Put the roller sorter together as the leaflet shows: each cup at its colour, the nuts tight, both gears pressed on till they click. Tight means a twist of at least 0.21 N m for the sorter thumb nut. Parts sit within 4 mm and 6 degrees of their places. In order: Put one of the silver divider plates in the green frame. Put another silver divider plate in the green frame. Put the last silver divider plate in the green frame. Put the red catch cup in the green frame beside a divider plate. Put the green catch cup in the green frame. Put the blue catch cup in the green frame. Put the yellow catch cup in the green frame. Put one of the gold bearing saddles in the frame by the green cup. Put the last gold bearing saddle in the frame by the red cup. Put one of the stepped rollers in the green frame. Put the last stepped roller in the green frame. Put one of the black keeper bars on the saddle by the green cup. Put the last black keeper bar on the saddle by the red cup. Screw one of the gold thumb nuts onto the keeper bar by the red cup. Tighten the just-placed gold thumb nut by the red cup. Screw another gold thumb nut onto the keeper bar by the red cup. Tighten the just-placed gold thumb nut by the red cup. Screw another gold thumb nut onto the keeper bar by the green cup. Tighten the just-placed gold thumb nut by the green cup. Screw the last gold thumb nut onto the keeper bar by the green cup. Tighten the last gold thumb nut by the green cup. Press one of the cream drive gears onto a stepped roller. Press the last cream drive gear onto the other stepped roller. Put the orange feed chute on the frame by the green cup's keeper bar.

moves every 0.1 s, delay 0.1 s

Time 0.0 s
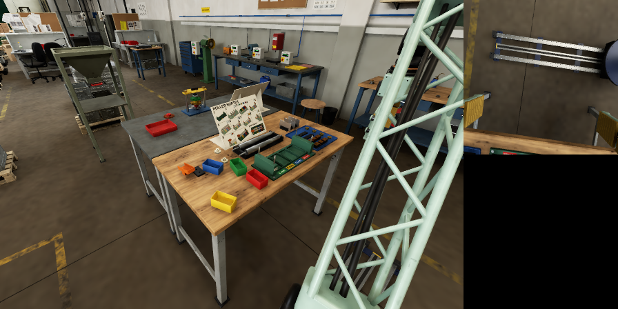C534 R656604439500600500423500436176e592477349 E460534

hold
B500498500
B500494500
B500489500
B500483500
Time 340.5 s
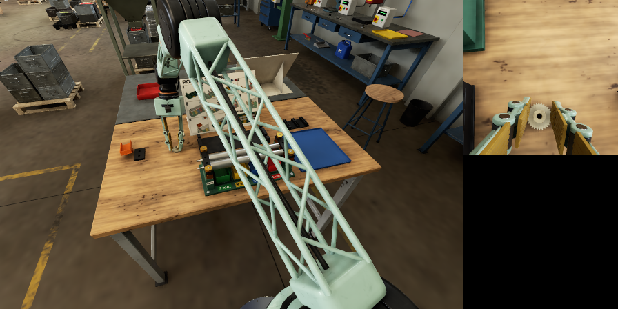C545 R430676439500594466400500499032e478532381 E485545

hold
hold
hold
hold
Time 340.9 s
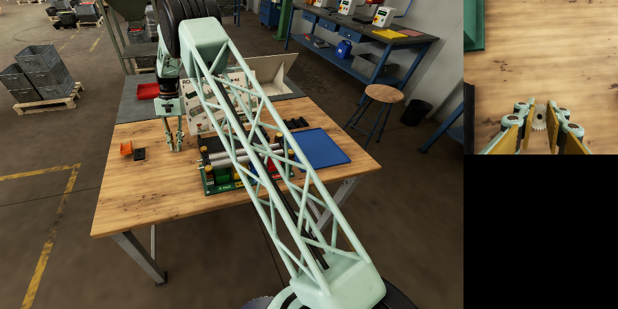C545 R430676439500594466400500500019e479532381 E485545

hold
R500490498
R501481496501501499500
R502480492503504493500
R503486488505508487500
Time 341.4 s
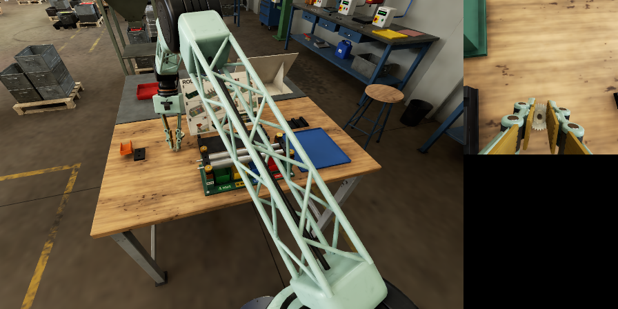C545 R431670437502595468400503503019e478526378 E485545

R504492484507511482500
R506494482508511480500
R506496481508511480500
R505497481509512479500
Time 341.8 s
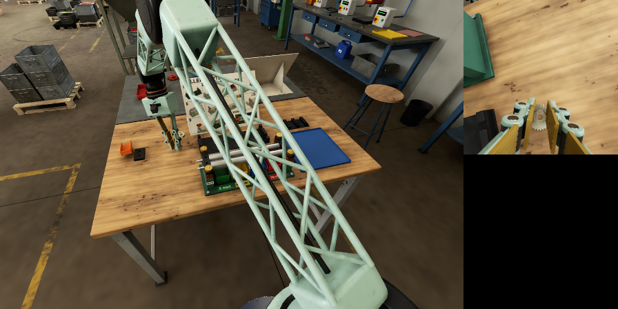C545 R433668429521595477406526522019e470520369 E485545

R505497480511512480500
R505498481512511481500
R506497481513510482500
R505497481514510483500
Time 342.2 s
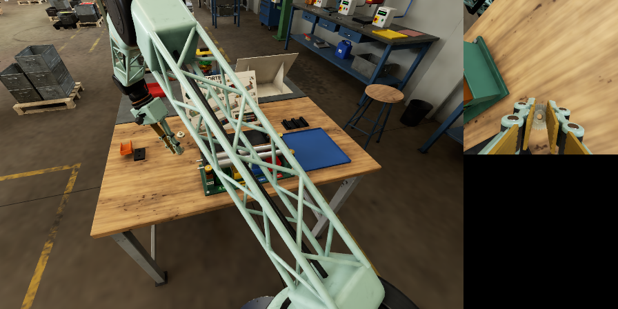C545 R436666421543590488421543544019e460519360 E485545

R505497479514511483500
R505497480514510483500
R506498481515510483500
R506497481517509484500
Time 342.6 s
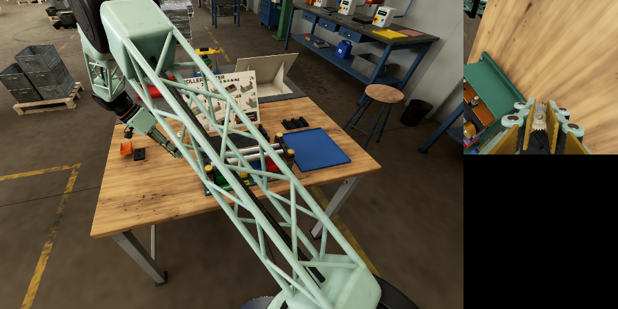C545 R438665412561579498441547566019e450520352 E485545

R505497480518508485500
R505497480518508485500
R505497481519507485500
R506498481519507486500
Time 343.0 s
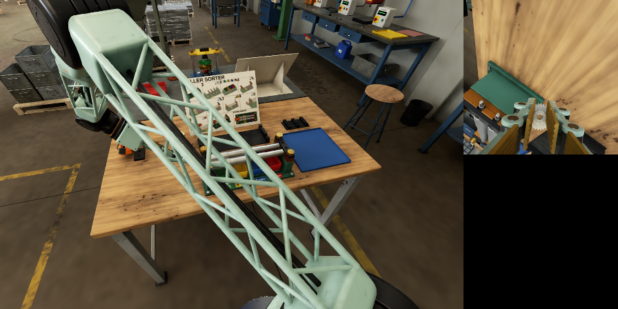C545 R440664405574567508456538582019e442522345 E485545

R505497480520506487500
R505497480520505488500
R505497480521504488500
R507498482520504488500
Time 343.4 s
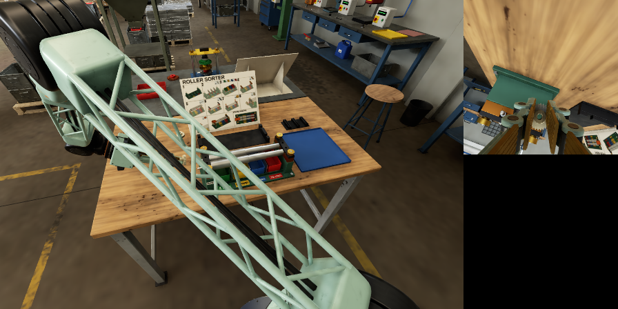C545 R443662396585549520469517593019e433528338 E485545

R510498487516503491500
R515499493510503494500
R518499500504502497500
R516500503
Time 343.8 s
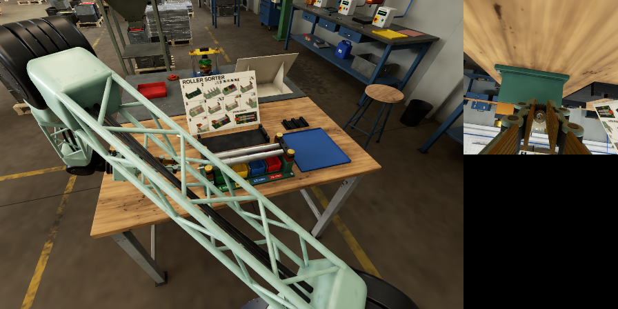C545 R449662392591534525473500596019e427534335 E485545

R510500502
R502500501500500500500
hold
R500500500
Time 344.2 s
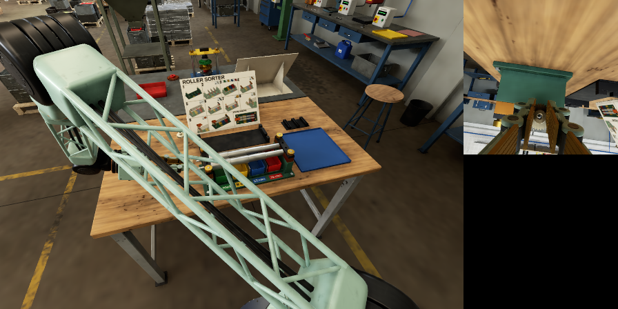C545 R451662393591534525474501596019e428534336 E485545

hold
R502500501
R504500501
R505500501
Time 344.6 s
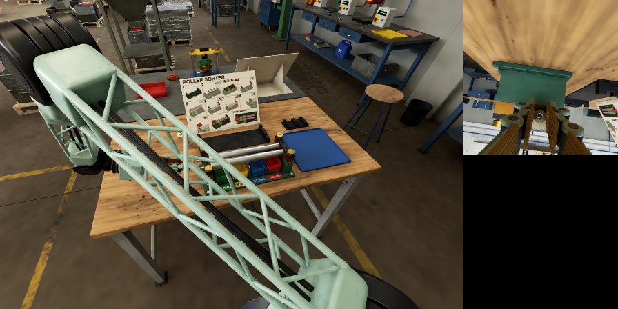C545 R452662393591534525474501596019e428534336 E485545

R505500501
R505500502
R505500502
R505500501
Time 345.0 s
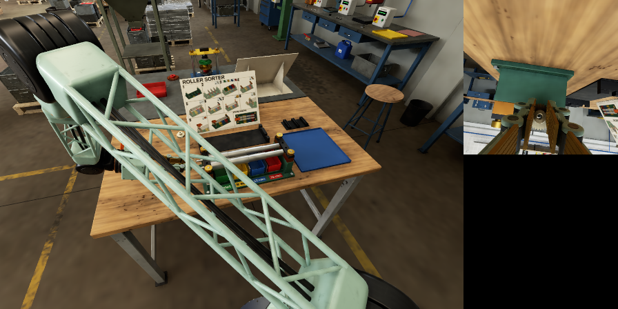C545 R455662394591534525473501596019e429533337 E485545

R505500501
R505500501
R505500501
R505500501
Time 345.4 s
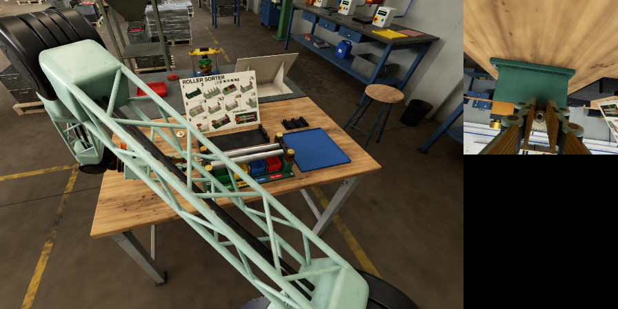C545 R457662394591534525474500596019e430532338 E485545

R505500501
R505500501
R505500501
R504500502
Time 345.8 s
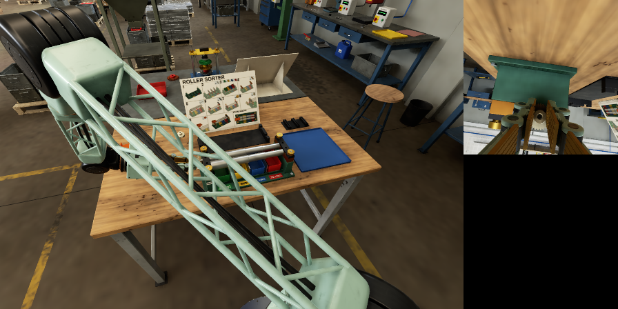C545 R459662395591534525474501596019e431532339 E485545

R504500502
R505500502
R506500501
R505500501
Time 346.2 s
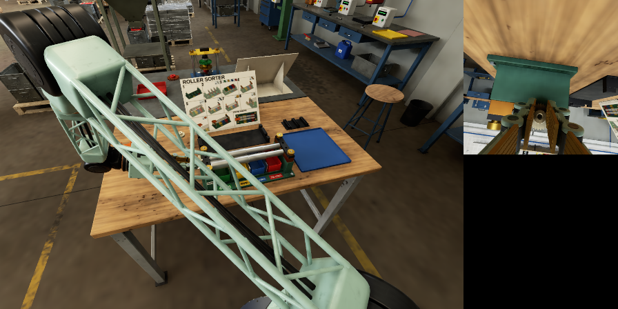C545 R460662395591534525474500596019e432531339 E485545

R500500500
hold
hold
hold
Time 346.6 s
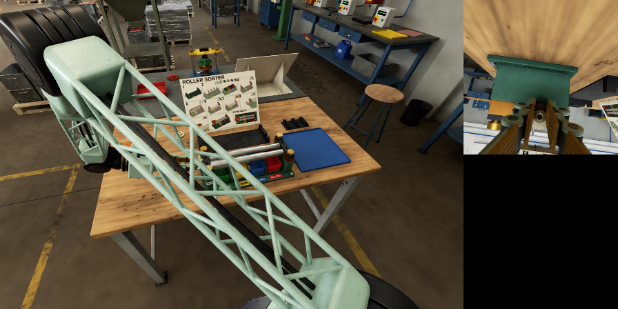C545 R460662395591534525474500596019e432531339 E485545

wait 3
R500500500
R498500500
R497500499
R496500499
hold
hold
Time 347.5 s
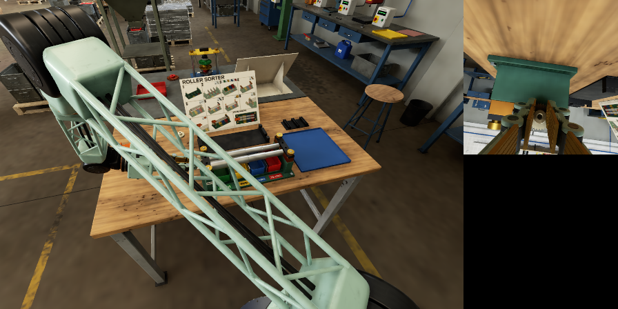C545 R459662395591534525474501596019e431532339 E485545

hold
R499500500500500500510
R499500500500500500509
hold
hold
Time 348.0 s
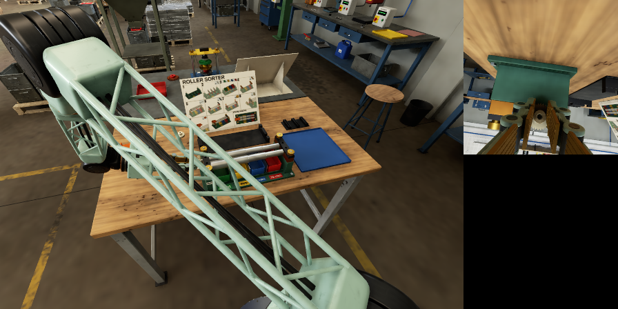C545 R459662395591534525474501596027e431532339 E485545

hold
hold
R495500498
R485500496
R481494497498499500508
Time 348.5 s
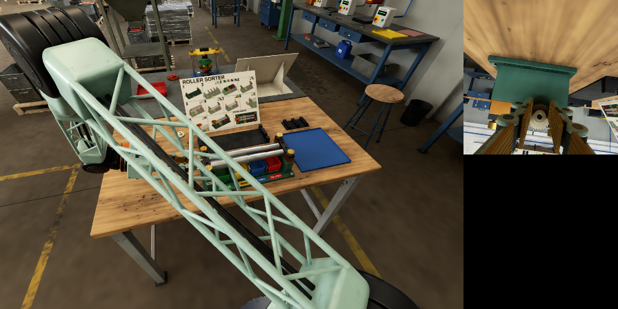C545 R458662394591534525474501596029e431532338 E485545

R484482503493497500500
R489477511486495500500
R492482519478492501500
R494489525474489501500
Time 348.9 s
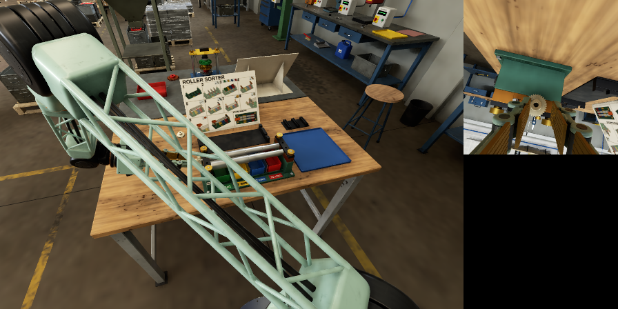C545 R450655397589538524468516593037e433526337 E485545

R495492525473487501500
R494495524474486501500
R494495525474485501500
R494496525475484502500
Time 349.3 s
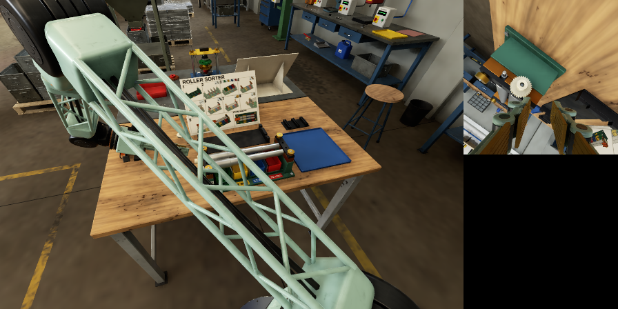C545 R448652406585548523453547575037e438522340 E485545

R494496525476483502500
R494495525477482502500
R494495525477482502500
R495495525477481503500
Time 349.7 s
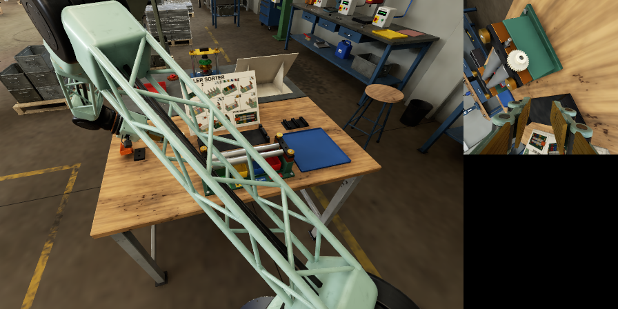C545 R445650419577559522437570533037e445518345 E485545

R494495525477481503500
R494495524478481502500
R494496525478480502500
R494495525479479503500
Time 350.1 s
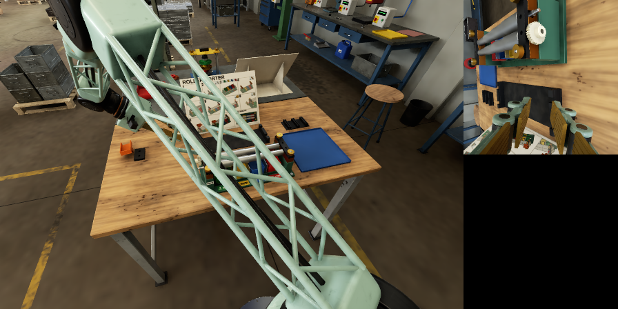C545 R442648428571568520432573494037e450516348 E485545

R495495525481478504500
R494496524482478504500
R494495525482477504500
R494496525481477503500
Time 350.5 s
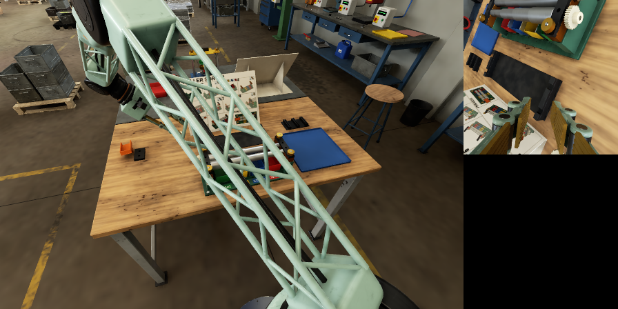C545 R440645440562577518438561450037e455515353 E485545

R494495524481477503500
R494496525483476504500
R494495525485475505500
R494495525486475505500
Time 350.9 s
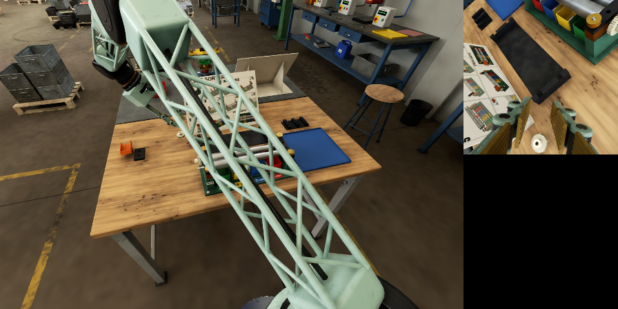C545 R437643452551585514464536414037e462517360 E485545

R494496525486474505500
R495497524486474505500
R495498522487474505500
R495503520488476505500
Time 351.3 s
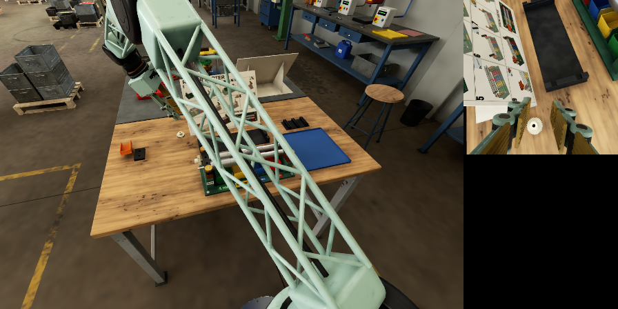C545 R434641462540591512499513401037e466520366 E485545

R496506517489479504500
R497515513493485503500
R498526509
R499531504
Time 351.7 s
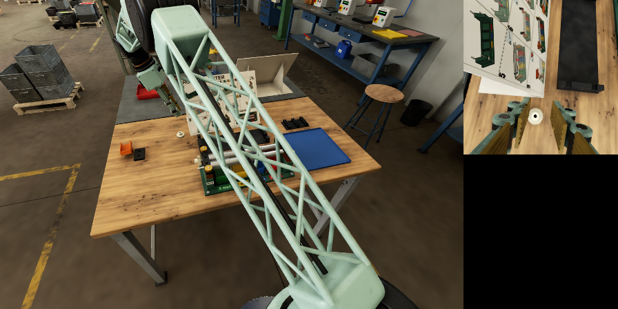C545 R432645469533594508526499403037e468528372 E485545

R499533501
R499532500
R499531500
R500527500
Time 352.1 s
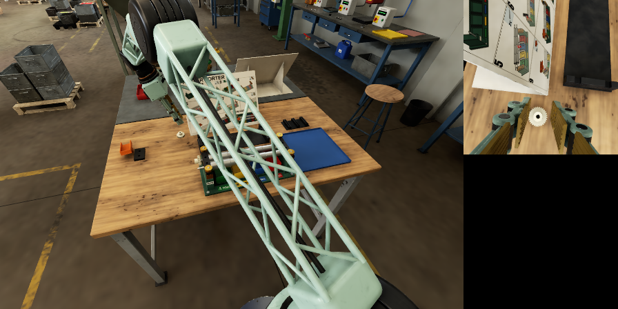C545 R432660470533594508525500403037e466534374 E485545

R500518500500499501500
R500509499
hold
R500501500
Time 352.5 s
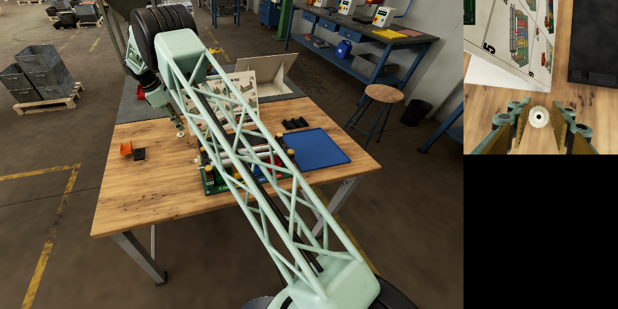C545 R432667470533594508526499403037e465536375 E485545

hold
hold
hold
hold
R499499500
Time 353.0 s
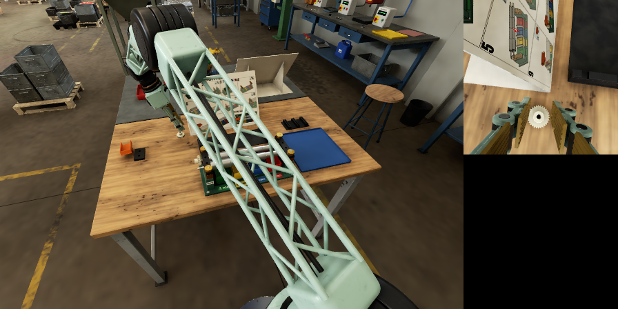C545 R432667470532594509526500404037e465536375 E485545

hold
hold
hold
R499507500
R499513500
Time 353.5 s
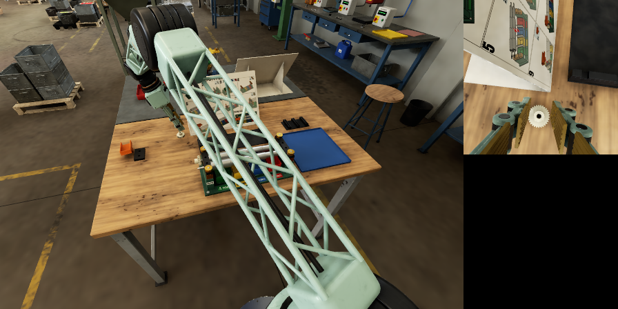C545 R432667470532594509526500403037e465537375 E485545

R499518500
R500517499
R500514500
R500511500
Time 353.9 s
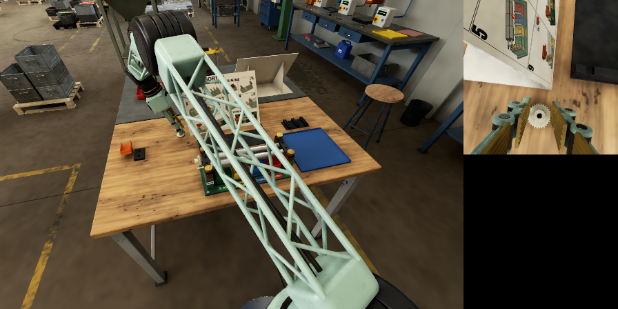C545 R432674470533594508526499403037e464541377 E485545

R500506500
hold
hold
R500500500500500500464
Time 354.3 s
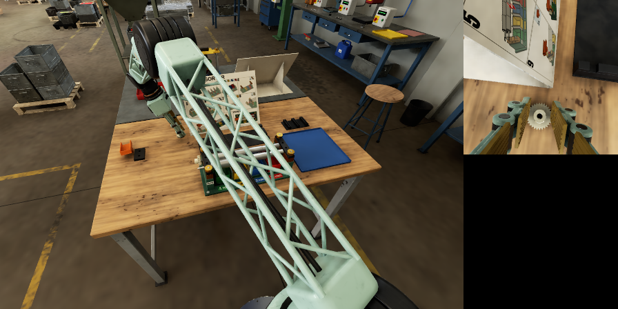C545 R431676470533594508526500403037e464542377 E485545

hold
R500500500
hold
hold
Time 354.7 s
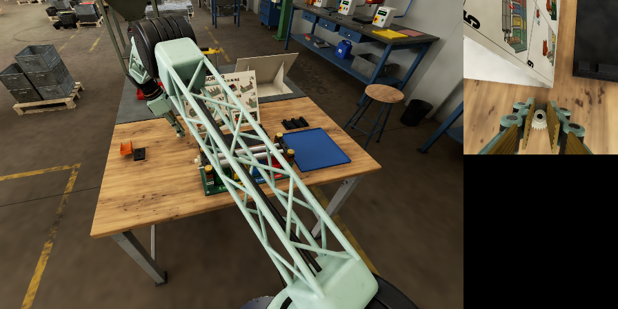C545 R431676470533594508526500403021e464542377 E485545

hold
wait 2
R500492500
R500481500
R500466500
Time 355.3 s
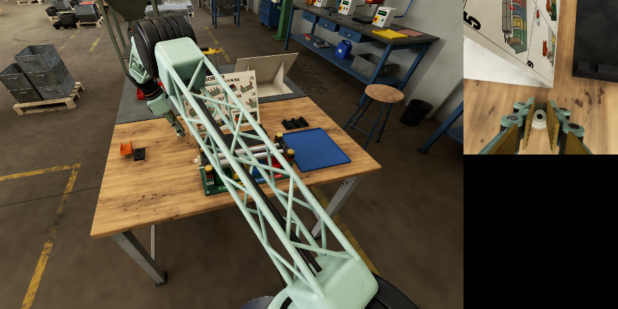C545 R432675470533594509526500403020e464541376 E485545

R500456500
R500449499
R500449499500502499500
R501457493502506498500
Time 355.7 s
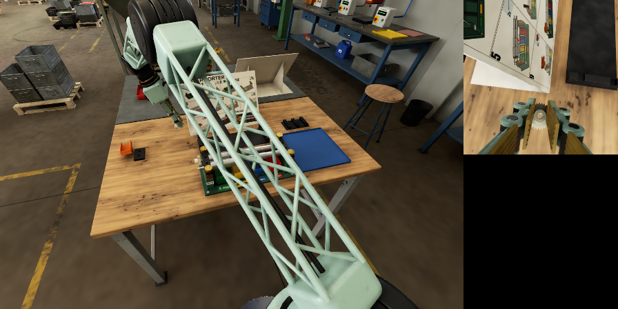C545 R431654470532594509526501404020e467528372 E485545

R502467486505511497500
R504483479509518496500
R505496475512524495500
R504505473514526494500
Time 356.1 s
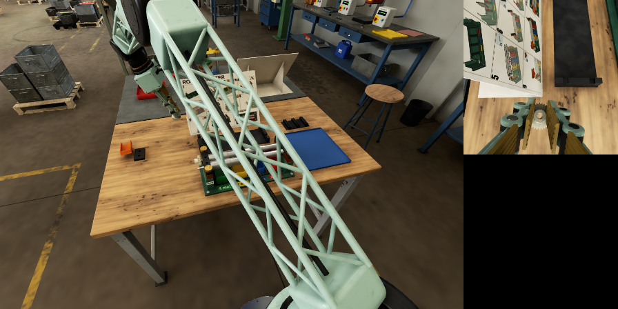C545 R433643463537592512505511401021e466518364 E485545

R504507471514527494500
R505507471514527494500
R505507471513527495500
R505508470515526496500
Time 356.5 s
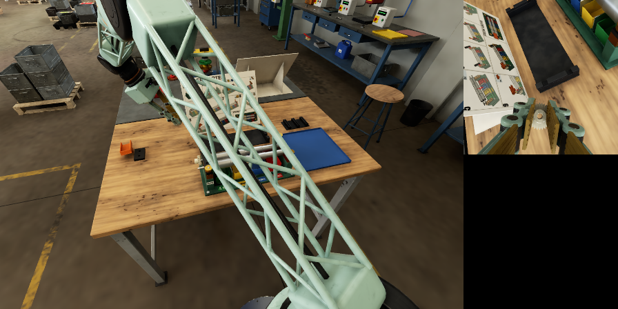C545 R435645451548586516468534411021e460516358 E485545

R505508470518524496500
R505507470519523496500
R505507470519524496500
R505508470518524496500
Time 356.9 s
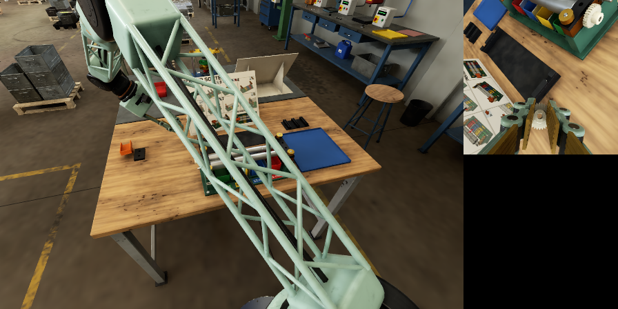C545 R437648438558579520442557441021e455514351 E485545

R505508470518524497500
R505508471520523497500
R505508470521522497500
R505508470522521497500
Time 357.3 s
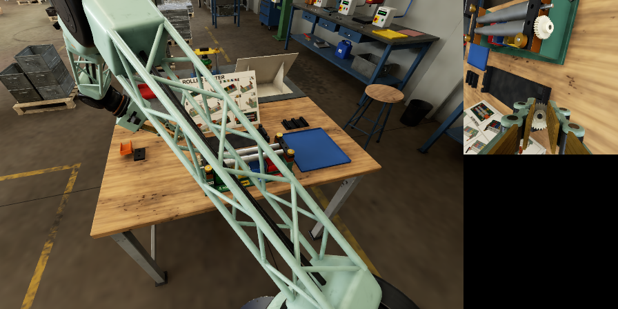C545 R440651425567571521431570484021e448515345 E485545

R505507470523520497500
R505507471523519498500
R505507471523519498500
R505507471523519498500
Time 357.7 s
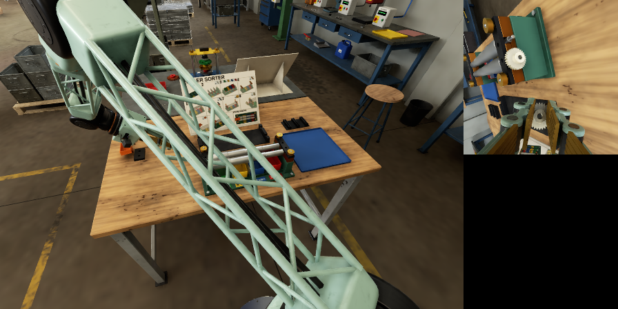C545 R442654412575561524434569530021e441518340 E485545

R504508470524519498500
R505508470525517498500
R505508470526515498500
R505507470526514499500
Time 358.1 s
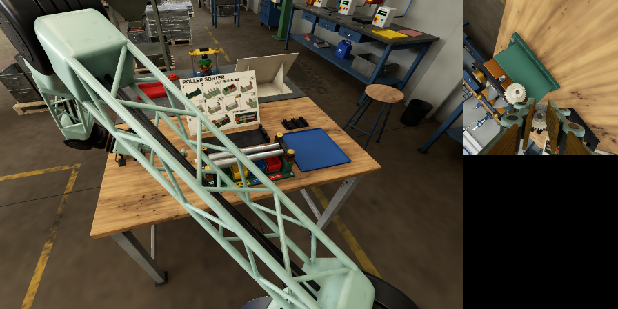C545 R444657399583551525448550569021e434523334 E485545

R505507471526514499500
R505507471526514499500
R505507473526514498500
R510506480520511499500
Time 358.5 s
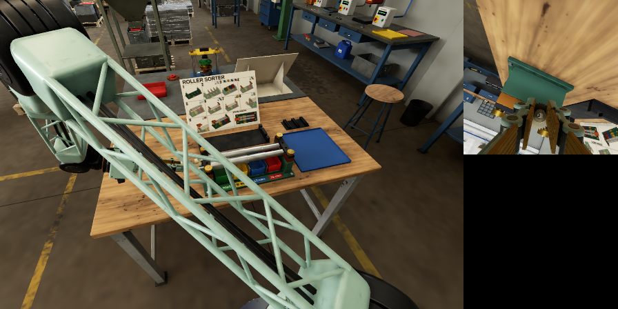C545 R446660386588539527465516592021e426529329 E485545

R515504489513508499500
R518501497506505500500
R516501502
R511500502
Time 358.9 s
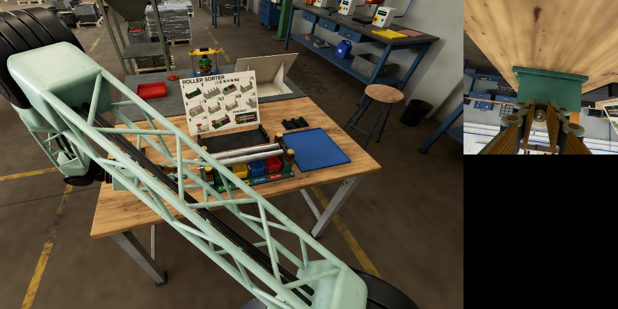C545 R453662382591534525474500596020e426530330 E485545

R503500501
hold
hold
hold
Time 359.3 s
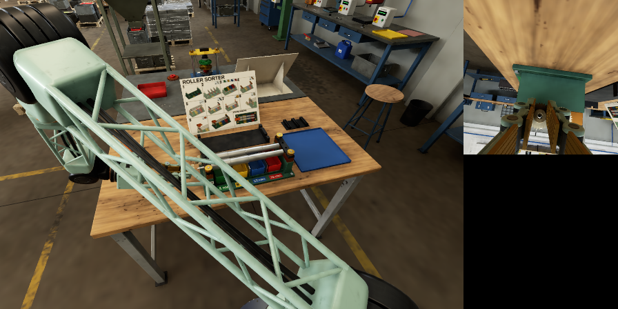C545 R455662382591534524474500597020e427530331 E485545

R502500501
R505500502
R506500502
R505500502
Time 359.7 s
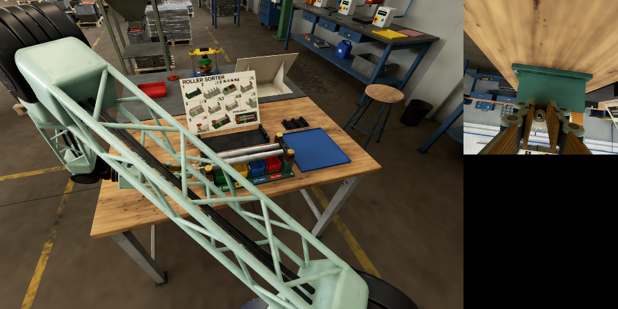C545 R456662383591534524474500597020e427530331 E485545

R505500502
R506500501
R506500501
R505500501
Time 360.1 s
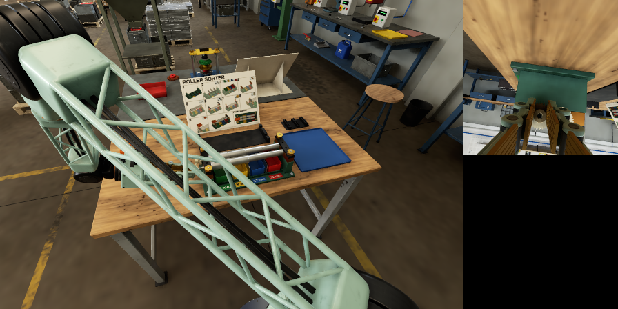C545 R458662383591534525474500597021e428529332 E485545

R506500502
R506500502
R506500502
R505500501
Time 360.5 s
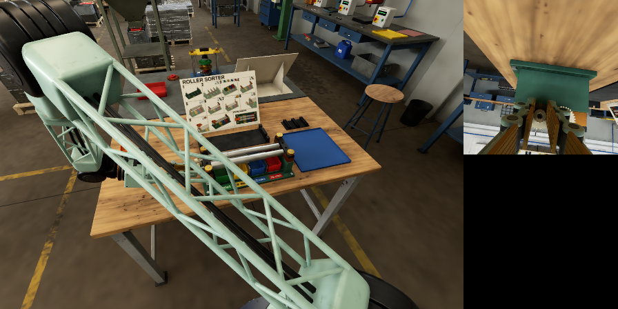C545 R461662384591534524474500597020e430528334 E485545

R505500501
R505500501
R505500501
R506500502
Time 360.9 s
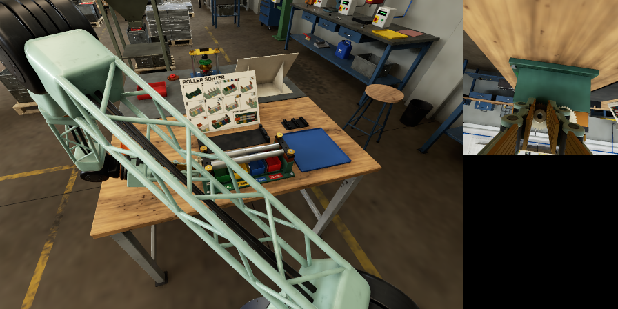C545 R463662385591534525474500597020e431527334 E485545

hold
hold
R501501500
R498501500
